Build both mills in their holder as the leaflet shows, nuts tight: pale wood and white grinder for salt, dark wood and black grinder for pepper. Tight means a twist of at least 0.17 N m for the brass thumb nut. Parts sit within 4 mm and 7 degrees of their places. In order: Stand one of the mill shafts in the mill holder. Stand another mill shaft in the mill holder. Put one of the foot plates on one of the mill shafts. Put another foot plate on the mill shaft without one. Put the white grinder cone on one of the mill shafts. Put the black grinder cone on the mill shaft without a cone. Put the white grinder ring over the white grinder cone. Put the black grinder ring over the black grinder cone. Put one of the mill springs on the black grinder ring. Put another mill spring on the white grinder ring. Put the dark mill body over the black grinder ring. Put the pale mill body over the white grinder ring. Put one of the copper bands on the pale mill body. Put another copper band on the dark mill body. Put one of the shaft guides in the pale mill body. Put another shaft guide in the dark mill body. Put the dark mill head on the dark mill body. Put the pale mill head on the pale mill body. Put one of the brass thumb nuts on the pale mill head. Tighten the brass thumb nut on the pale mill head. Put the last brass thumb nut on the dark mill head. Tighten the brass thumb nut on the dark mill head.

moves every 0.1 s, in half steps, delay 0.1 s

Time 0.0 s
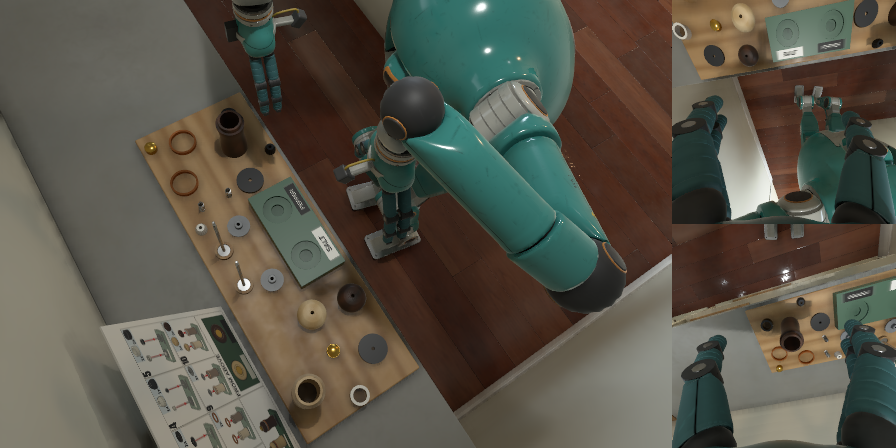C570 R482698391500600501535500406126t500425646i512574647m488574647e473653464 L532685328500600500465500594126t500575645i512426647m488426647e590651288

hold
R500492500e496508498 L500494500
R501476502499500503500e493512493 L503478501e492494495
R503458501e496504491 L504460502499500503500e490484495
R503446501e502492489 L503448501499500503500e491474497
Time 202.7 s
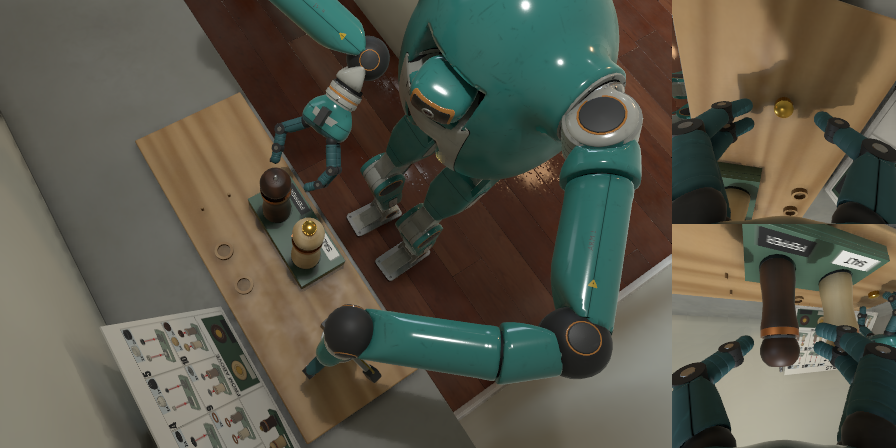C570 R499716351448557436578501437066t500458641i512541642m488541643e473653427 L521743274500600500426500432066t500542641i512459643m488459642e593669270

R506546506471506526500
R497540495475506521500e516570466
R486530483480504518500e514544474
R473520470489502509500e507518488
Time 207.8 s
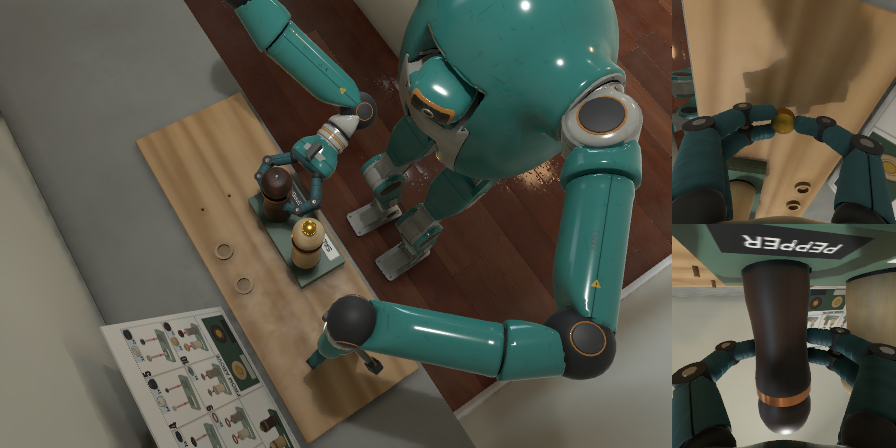C570 R490729342435527429573500432044t500467631i512528630m488528630e476673417 L522739278500600499426499432016t500518629i512484631m488484631e594668270

L499412560
L495414565
L493416569
L488422573
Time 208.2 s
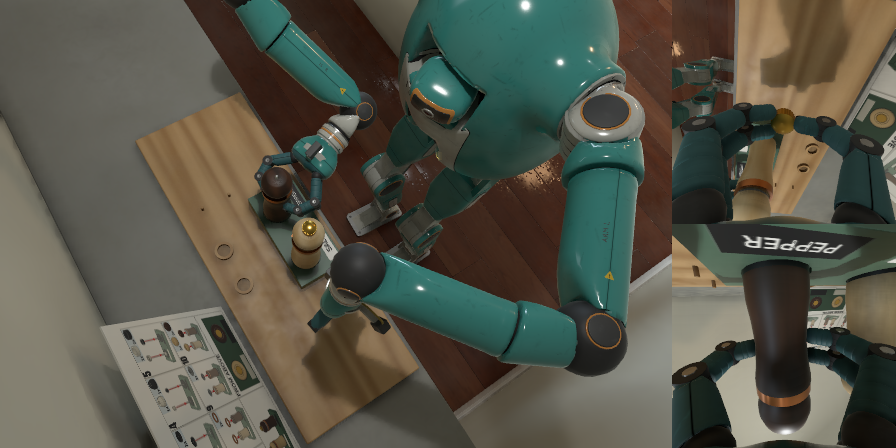C570 R490729342434527429573500432044t500467631i512528630m488528630e476673417 L521720292499600499427499432016t500518629i512484631m488484631e593660270

L483426576e455462520
L476432580
L470440582
L463450586
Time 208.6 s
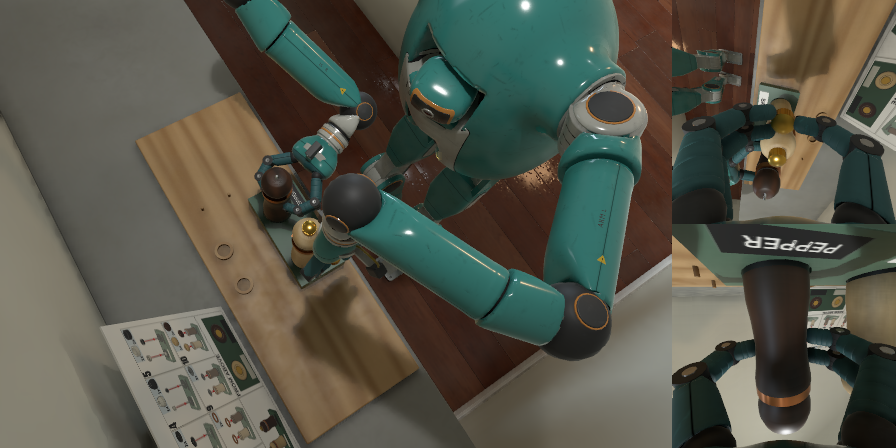C570 R490729342434527429573500432044t500467631i512528630m488528630e476673417 L516704309499600499427499432016t500518629i512484631m488484631e583652274

L455460589
L447476587
L440494587
L437510579
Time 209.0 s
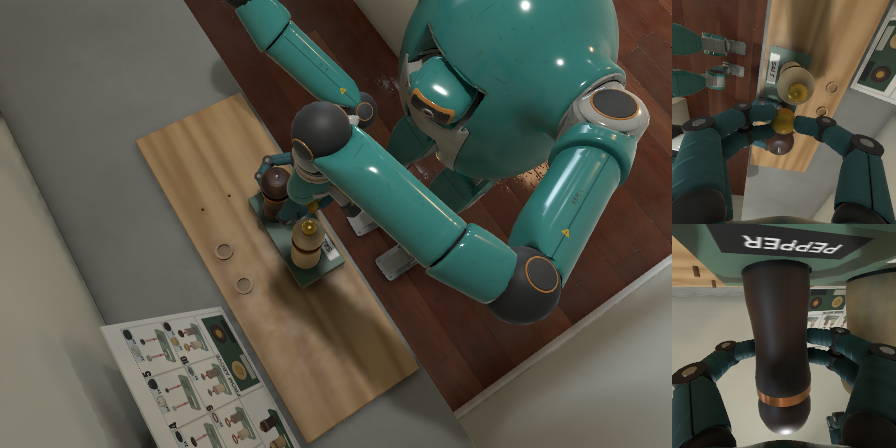C570 R490729342434527429573500432044t500467631i512528630m488528630e476673417 L504697330500600499427499432016t500518629i512484631m488484631e563648288

L438522566
L449526550
L466522529
L483514514
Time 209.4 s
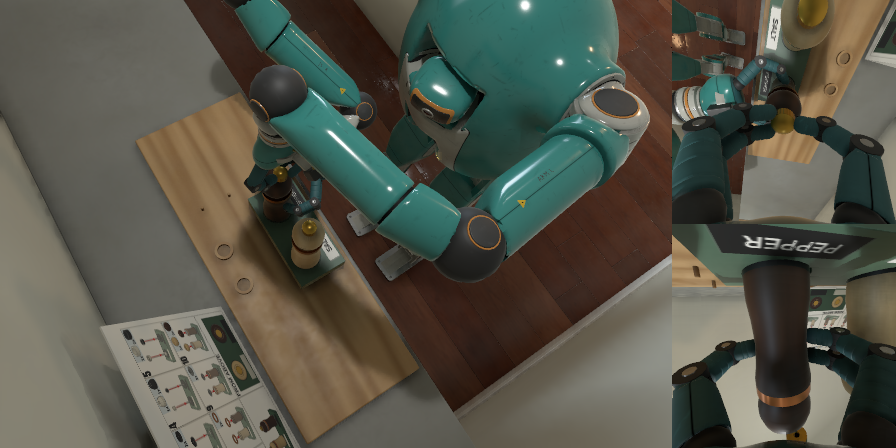C570 R490729342434527429573500432044t500467631i512528630m488528630e476673417 L493702341500600499427499432016t500518629i512484631m488484631e552650298

L493506504
hold
hold
hold
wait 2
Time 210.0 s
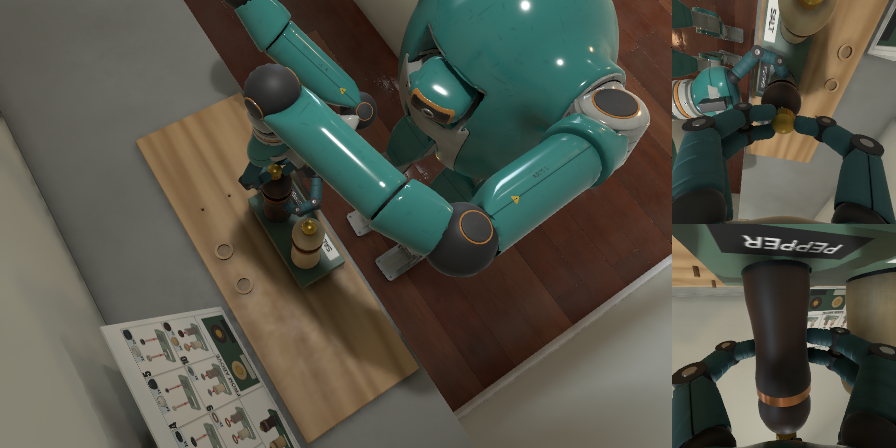C570 R490729342435527429573500432044t500467631i512528630m488528630e476673417 L492703342499600499427499432016t500518629i512484631m488484631e551651299

hold
L503508501
L504516502502500499500
R500502500 L503516501t500496499m500505497
R500504500 L500514500
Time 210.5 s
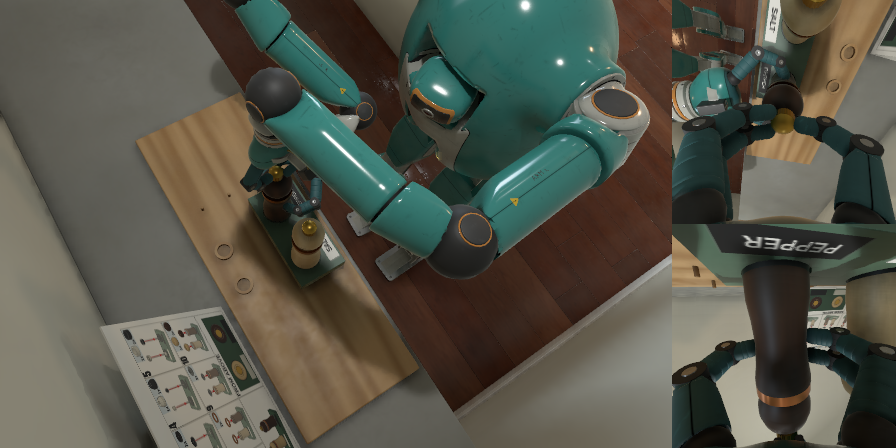C570 R490729342434527429573500432044t500467631i512528630m488528630e476673417 L492705342500600500427500432016t500518629i512484631m488484631e551652298

R500506500 L500512500
L500510500
R501506502 L500506500
hold
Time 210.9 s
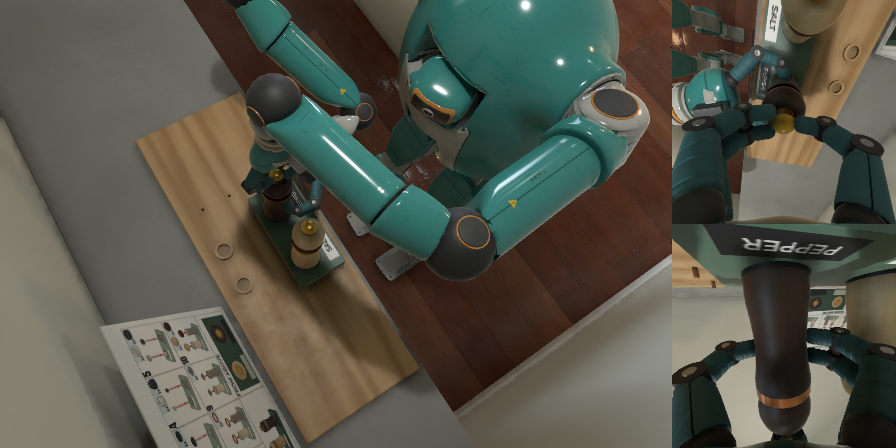C570 R490729342434527429573500432044t500467631i512527630m488528630e476673417 L492707342500600500427500432017t500518629i512485630m488484631e551653298

hold
L500502500499522498500t500495498i500505498m500506497
L499502498499548498500t500492496i500507497m500508496
L499502498500576500500t500491496i500508496
L499502498501596502500m500509496
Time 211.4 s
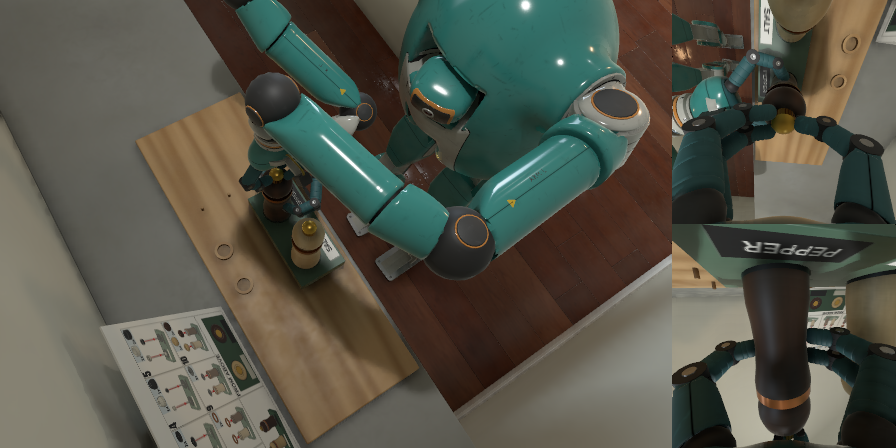C570 R490730342435527429573500432044t500467631i512527630m488528630e476673417 L492707342501600500416501446016t500518629i512485630m488484630e551654298

L499502498500604500500
L499502498498606501500
L498502501500606500500
L500502500500606500500
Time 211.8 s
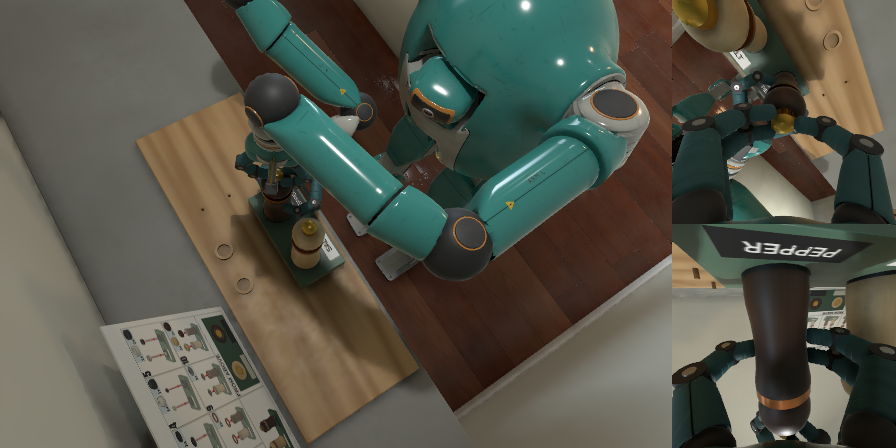C570 R490730342435527429573500432044t500467631i512527630m488528630e476673417 L492707342500600500401500517016t500518629i512485630m488484630e551655298

L500502500501606502500
L499502498501608502500
L499502498500608500500
Rt500507499i500493498m500493497 L498502501500606500500
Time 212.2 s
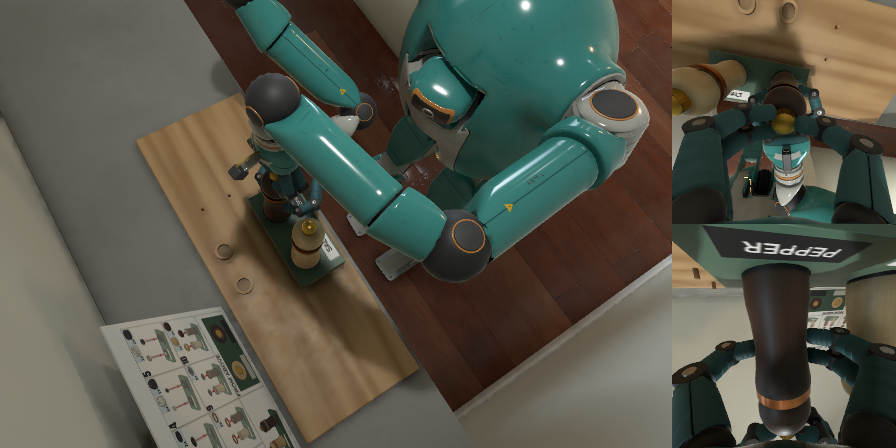C570 R491730342434527429573500432044t500467631i512527630m488528630e476673417 L492707342500600500444500583016t500518629i512485630m488484631e551656298

L498502501500606500500
L500502500500606500500
L500504500500604500500
L500504500500604500500
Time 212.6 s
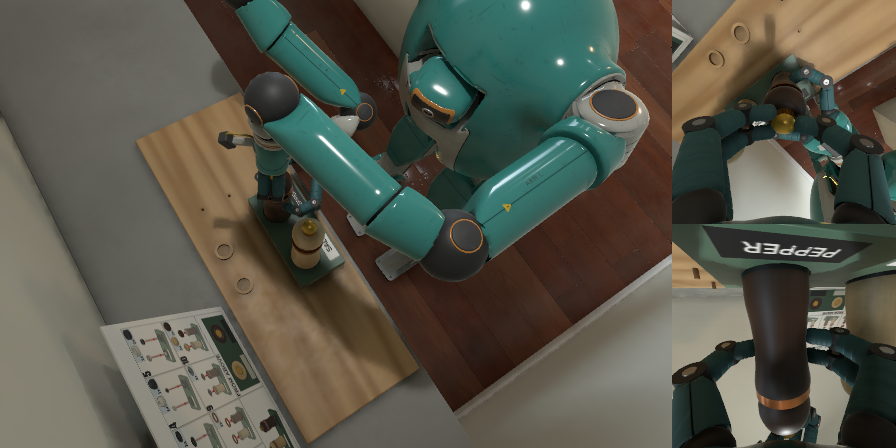C570 R491730342434527429573500432044t500466631i512527630m488528630e476673417 L492707343500600499529501596016t500518629i512485630m488484631e550657299

L500502500502606499500
L500504500502606499500
L500504500500604500500
L502504499500606500500
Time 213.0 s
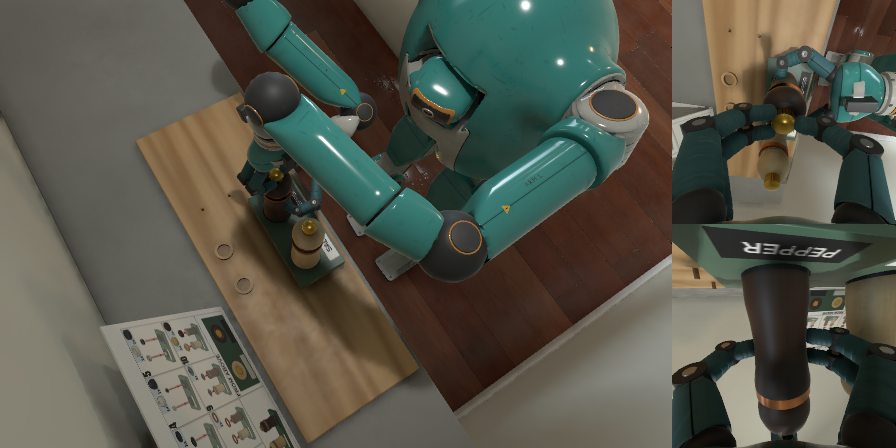C570 R491730342434527429573500432044t500466631i512527630m488528630e476673417 L492707343500600500589500546016t500518629i512485630m488484631e550658299

L502504499500606500500
L502504499500604500500
L500504500501604497500
L500504500501588497500
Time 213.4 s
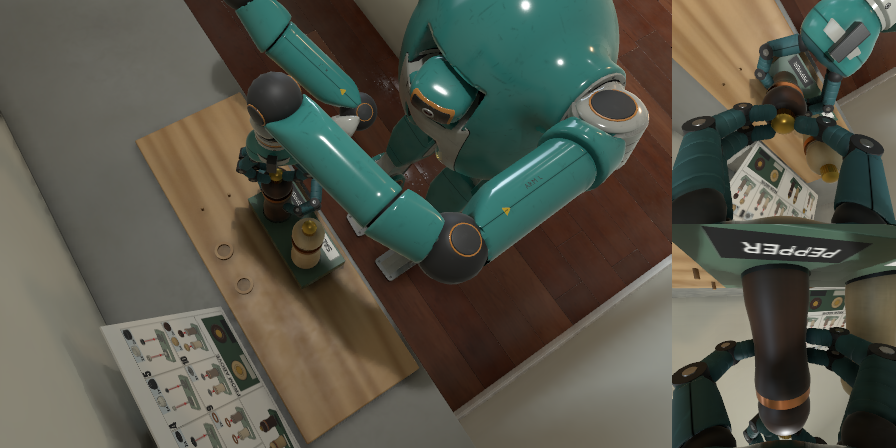C570 R491730342435527429573500432044t500466632i512527630m488528630e476673417 L492707343499600500598501479016t500518629i512485630m488484631e551658298

L500504500500548500500
L501504497500514500500
hold
hold
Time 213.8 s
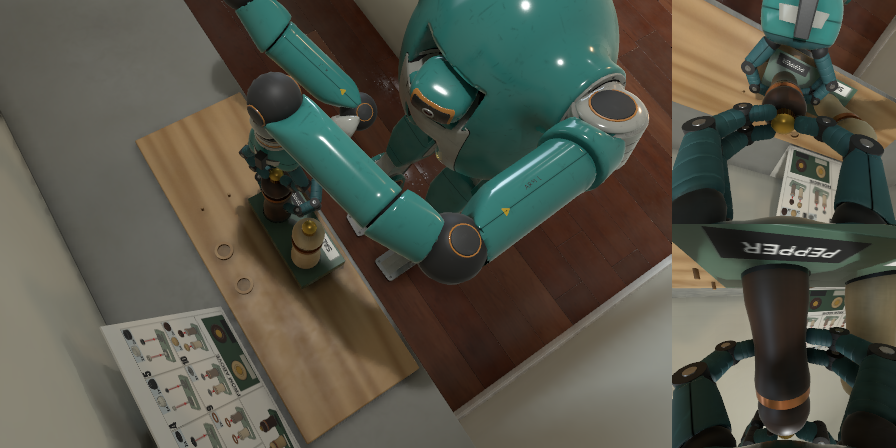C570 R491730342435527429573500432044t500466632i512527630m488527630e476673417 L492707343500600500581500442016t500518629i512485630m488484631e551659298

L500500500500500500500
hold
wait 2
L500502500499496498500t500492496i500507497m500508496
Rt500509498m500493498 L500504500499490498500t500497499i500503499m500503499
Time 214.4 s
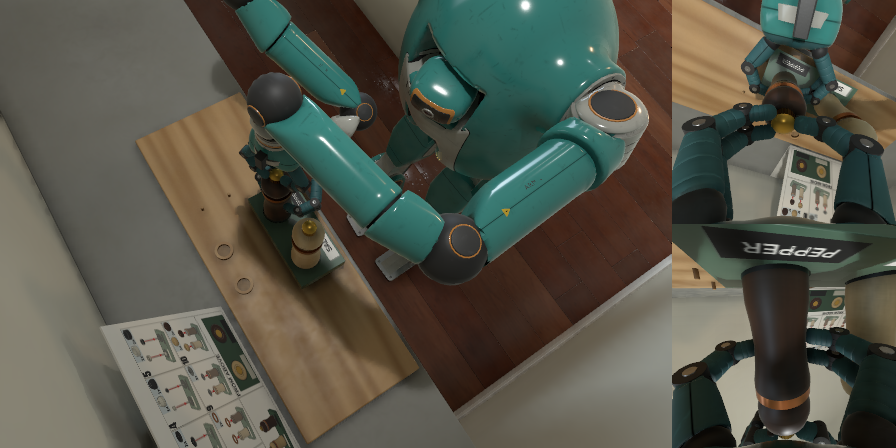C570 R491730342435527429573500432044t500466632i512527630m488527630e476673417 L492707343500600500582500442016t500518629i512485630m488484631e551659298

L500504500500472500500t500501500i500499500m500499500
Rt500509497 L499504498500450500500t500502500i500498500m500498500
L499504498502424499500t500503500i500497500m500497500
L498500501500404500500
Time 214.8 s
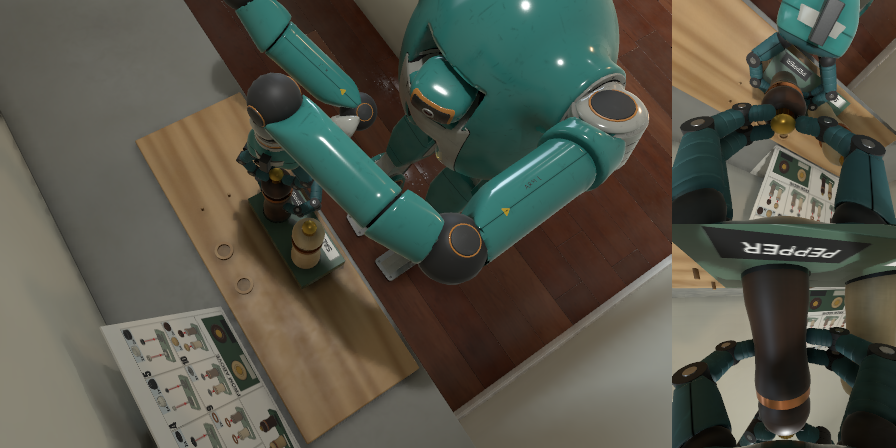C570 R491730342435527429573500432044t500467632i512527630m488527630e476673417 L492708343500600500594500466019t500520629i512483630m488483631e551659298

L498500501500398500500i500498500
L500500500500396500500
L499500498500394500500
L499500498500396500500
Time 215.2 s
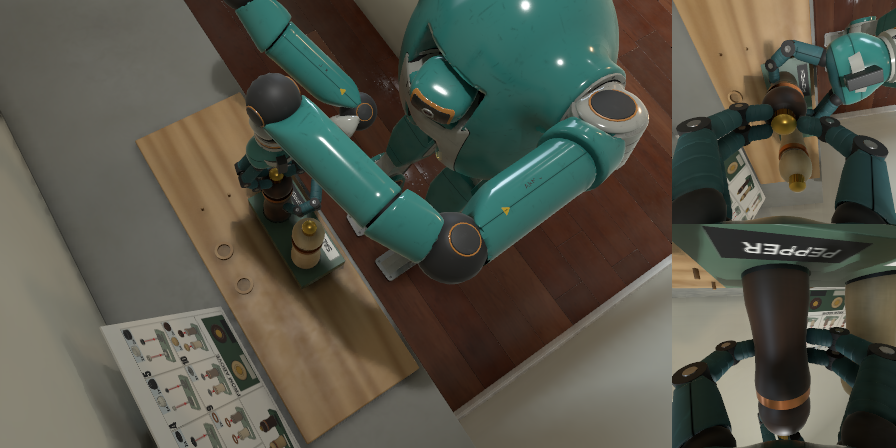C570 R491730342435527429573500432044t500467631i512527630m488528630e476673417 L492708343500600500591500542023t500522629i512481630m488481631e551658298

L500500500500396500500m500499500
L500500500500396500500t500499500
L500500500500396500500
L499500498500396500500
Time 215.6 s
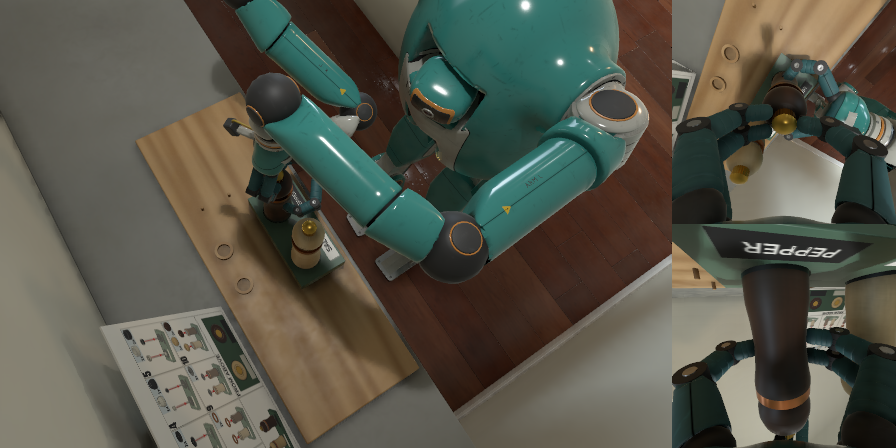C570 R491730342435527429573500432044t500467631i512527630m488528630e476673417 L492708343500600500525500597023t500521629i512481630m488480631e551657298

L499500498500394500500
L500502500500396500500
L500502500500396500500
L499500498500396500500
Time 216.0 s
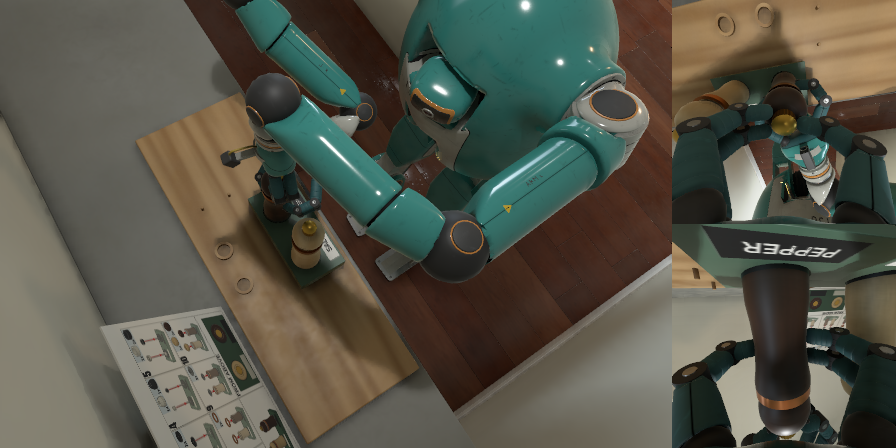C570 R491730342435527429573500432044t500467631i512527630m488528630e476673417 L492708342500600499458501591023t500521630i512481630m488480631e551657298

L499500498500394500500
L500500500500396500500
L500500500500396500500
L500500500500396500500
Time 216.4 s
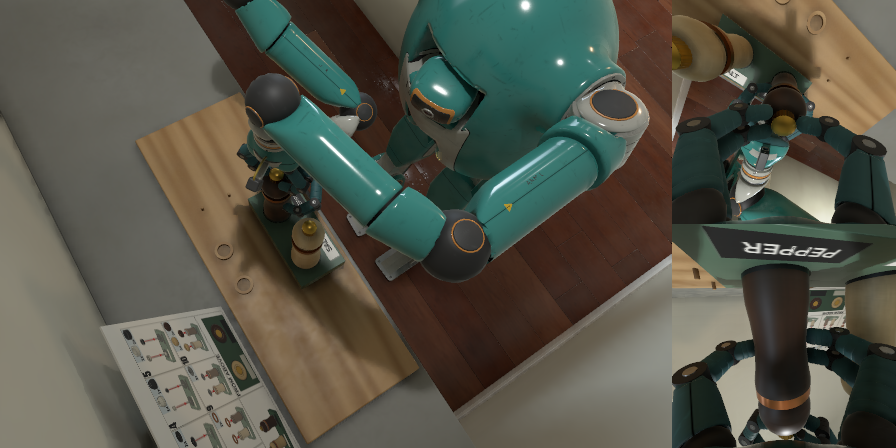C570 R491730342435527429573500432044t500467631i512527630m488528630e476673417 L492708342500600499403500525023t500521629i512481630m488480631e551656298

L500500500500394500500
L500500500500396500500i500499500
L500500500500396500500
L500500500500396500500
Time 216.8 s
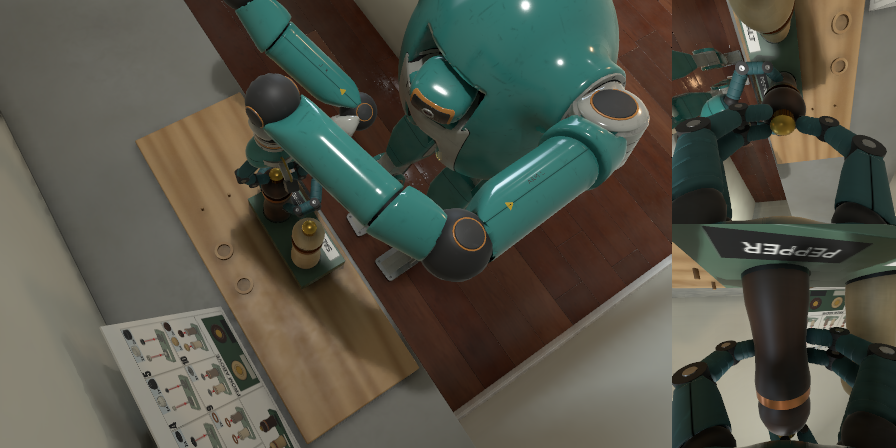C570 R491730342435527429573500432044t500467631i512527630m488528630e476673417 L492708342500600499410500456023t500521629i512481631m488480631e551655298

L500500500500396500500
L503500501500396500500
L501502502500396500500
L500502500500396500500
